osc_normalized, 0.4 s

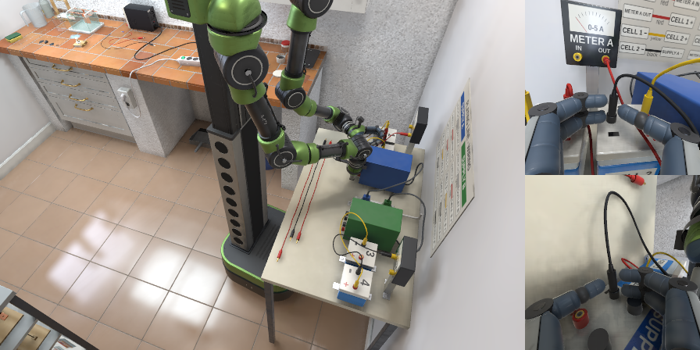R 361 202 43, -9 70 -71, -8 71 70, 18, tips 0 -18 129, 12 16 131, -12 18 132. L 428 316 126, 100 2 0, 2 -100 0, 12, tips 0 15 128, 12 -15 130, -12 -15 129. Base. Camera 531 -876 1180, -34 56 -76, 87 48 -4

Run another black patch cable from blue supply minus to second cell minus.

[-0.041, -0.117, 0.040, -0.017, 0.029, -0.096, 0.76, 0.000, 0.010, 0.001, 0.000, 0.000, 0.000, 0.000, -0.007, -0.002, -0.136, 0.049, 0.295, 0.096, 0.103, -0.151, 0.76, 0.000, 0.030, 0.024, 0.000, -0.020, 0.013, 0.000, -0.024, 0.014, 0.000, 0.000, 0.000]
